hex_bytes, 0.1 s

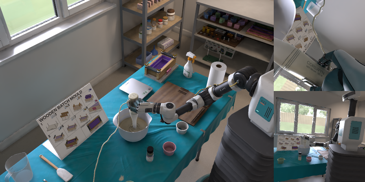R -20 1139 1168, -64 0 77, -77 0 -64, 47, tips 15 14 124, 23 75 125, 7 76 125, -10 43 56, -22 42 51. Base. Camera 1434, 0 67 74, 100 0 0

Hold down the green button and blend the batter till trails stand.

800800800800800800ABF800800800800800800800800800800800800800800800800800800
